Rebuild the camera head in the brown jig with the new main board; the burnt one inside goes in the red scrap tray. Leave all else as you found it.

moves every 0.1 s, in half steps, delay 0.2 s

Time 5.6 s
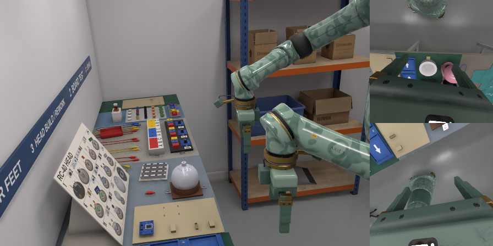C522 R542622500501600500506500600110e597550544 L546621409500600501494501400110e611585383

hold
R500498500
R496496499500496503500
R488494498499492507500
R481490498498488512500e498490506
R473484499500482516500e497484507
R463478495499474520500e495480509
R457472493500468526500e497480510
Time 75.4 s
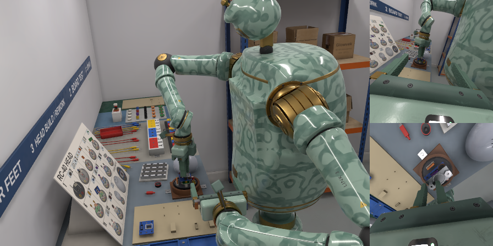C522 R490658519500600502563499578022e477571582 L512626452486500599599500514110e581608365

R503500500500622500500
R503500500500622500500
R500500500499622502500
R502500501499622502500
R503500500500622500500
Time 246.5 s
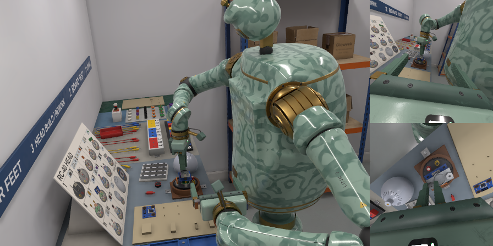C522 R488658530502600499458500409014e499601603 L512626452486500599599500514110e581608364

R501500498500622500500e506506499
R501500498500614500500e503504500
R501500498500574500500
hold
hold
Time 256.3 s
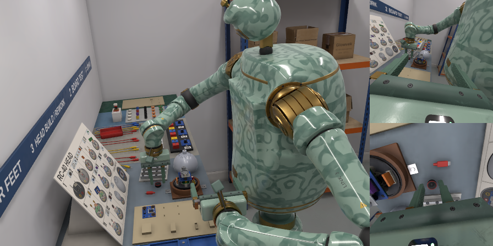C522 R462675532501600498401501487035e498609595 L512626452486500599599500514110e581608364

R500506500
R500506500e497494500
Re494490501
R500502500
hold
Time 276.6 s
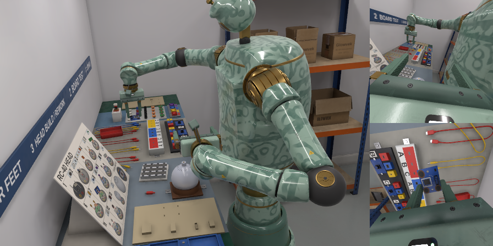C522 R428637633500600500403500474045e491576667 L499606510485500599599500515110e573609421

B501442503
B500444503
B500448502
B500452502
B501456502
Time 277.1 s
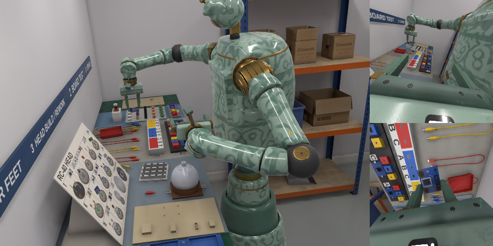C522 R424637658500600500404500473045e486576696 L495606535484500599599500516110e570609450

B501461502
B501467501
B500473501
B500479501
B500485501
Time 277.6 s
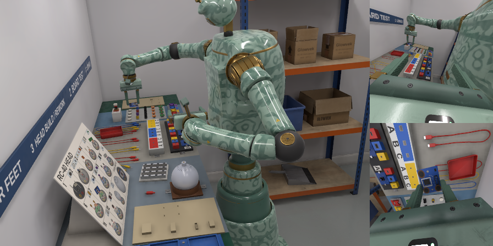C522 R420637676500600500404500473045e482576714 L492606554483500599599500517110e567609469

B500492500
hold
hold
hold
hold
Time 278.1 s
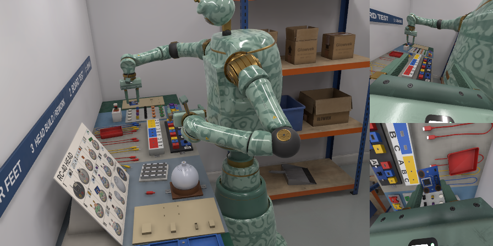C522 R420637680500600500404500473045e481576718 L492606558483500599599500517110e567609473

hold
R500504500 L500504500
R500516500e499524502 L500516500e494498488
R500532500e497546503 L500532500e490504481
R500548500e497560503 L497546500e491516482
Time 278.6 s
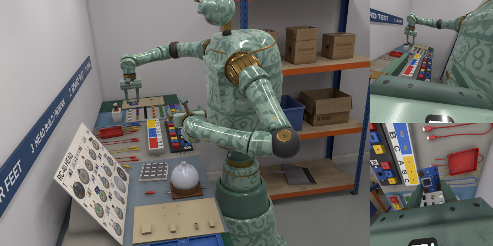C522 R419638680500600500404500473045e481577718 L492608558483500599599500517110e566609472

R500556500e496560502 L498554499e493526489
R500554500e496558502 L501554498e495530493
R500544500500500500500e495552503 L502546501501500498500e495532493
R500540500e496550505 L502540501e495530493
R502542501e496552505 L500542500e497532495
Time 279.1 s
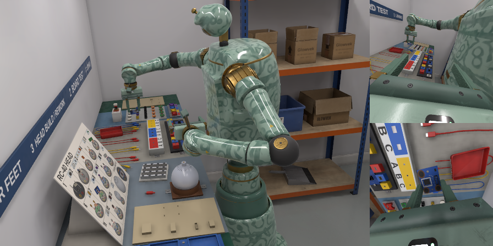C522 R419652680500600500404500473045e480592719 L492621558483500599599500517110e565615470

R502542501e498550506 L500540500e495532496
R503538500e496548505 L502538501e497532495
R501526498e498546506 L503530500499500502500e498528493
Re499532504 L503514500
R502500501
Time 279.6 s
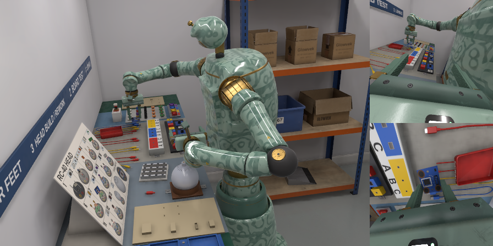C522 R420662679500600500404500473045e480605720 L492631558483500599599500517110e564623468

L504498501
hold
hold
R477500497
R452500492
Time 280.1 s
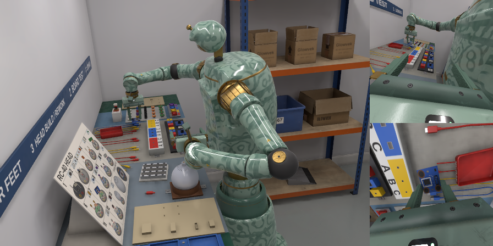C522 R420662680500600500404500473045e480607721 L492631558483500599599500517110e564624468

R422502488
R402504485
R392508484500502503500
R395512484
R416524489
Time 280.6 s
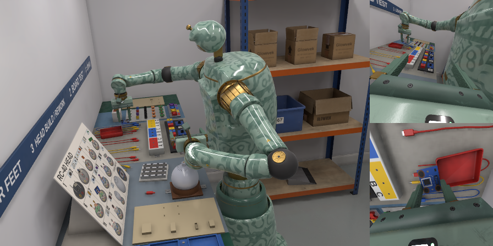C522 R397663676501600499404501474045e465608707 L492631558483500599599500517110e564624468

R442530492
R471524497
R490512500
hold
hold
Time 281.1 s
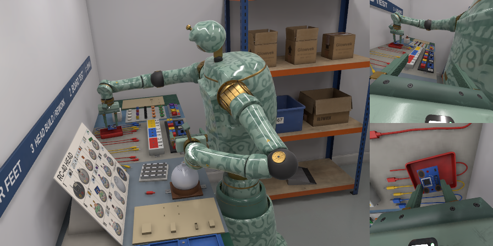C522 R386669675500600500404500474045e457610695 L492631558483500599599500517110e564624468

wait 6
R508508496
R512516494
R511522496
R504522498
R500526500
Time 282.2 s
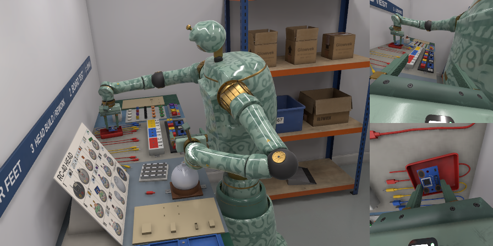C522 R388671674500600500404500474045e458612696 L492631558483500599599500517110e564624468

R500528500
R500522500
R500512500
R500506500
hold
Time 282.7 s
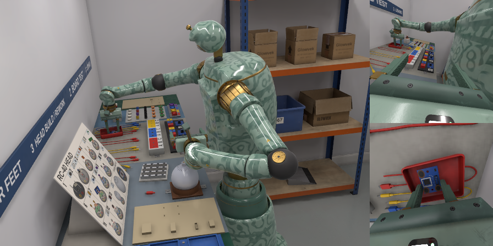C522 R388677674500600500404500474045e458614694 L492631558483500599599500517110e564624468

R502502501
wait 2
R500502500503500500511
hold
R502500501500500500500
hold
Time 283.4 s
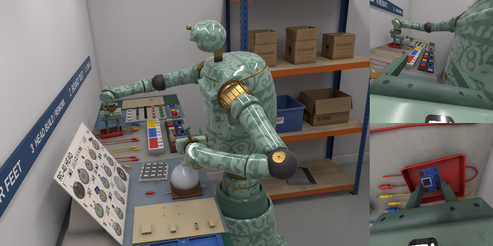C522 R388678674500600500404500474056e457615694 L492631558483500599599500517110e564624468

R500488500
R500468500
R503446500
R509434502
R526428503
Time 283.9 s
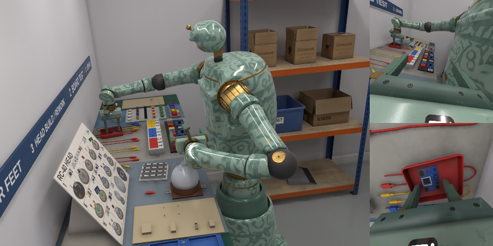C522 R388672674500600500404500474056e458612696 L492631558483500599599500517110e564624468

R551428508
R571430511
R584432514
R578440512
R563454508
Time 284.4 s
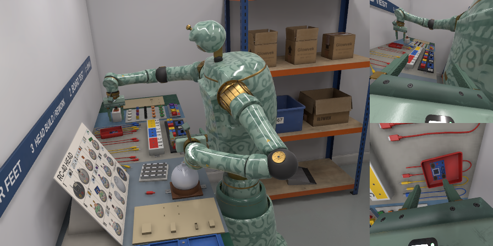C522 R399656676499600500404499474056e466604709 L492631558483500599599500517110e564624468

R540470504
R519486502
hold
hold
hold
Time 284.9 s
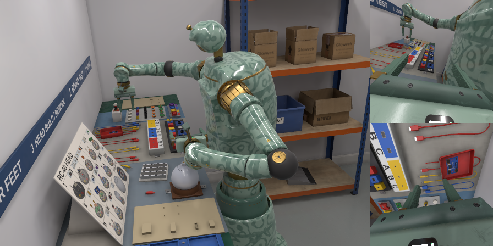C522 R410647677500600500404500474056e472601715 L492631558483500599599500517110e564624468

L487478497e492510501
L474454491e482520503
L459430484e468524502
L450414475e454522499
L451406463e448518497
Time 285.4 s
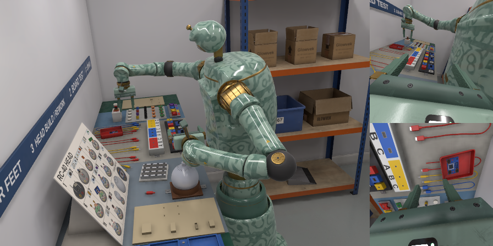C522 R410647677500600500404500474056e472601715 L487623556483500599599500517110e560627468

L455408453e450516498
L464422458e453522503
L475442467e460524508
L488468483e477518507
hold
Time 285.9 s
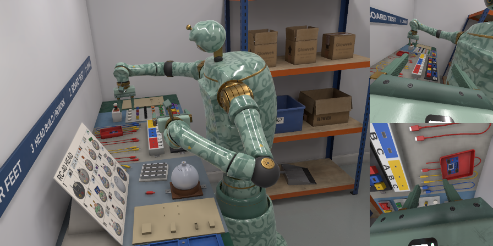C522 R410647677500600500404500474056e472601715 L477604547483501599599500517110e548631468

L500498500
hold
hold
hold
hold
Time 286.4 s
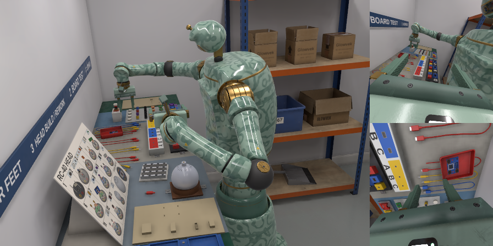C522 R410647677500600500404500474056e472601715 L476601545483500599599500517110e546632468

hold
hold
hold
hold
hold
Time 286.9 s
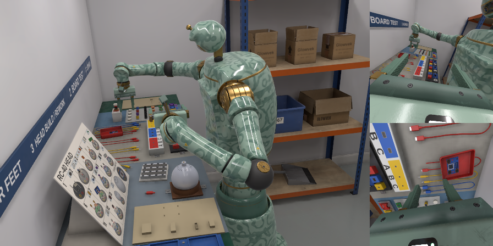C522 R410647677500600500404500474056e472601715 L476601545483500599599500517110e546632468

done
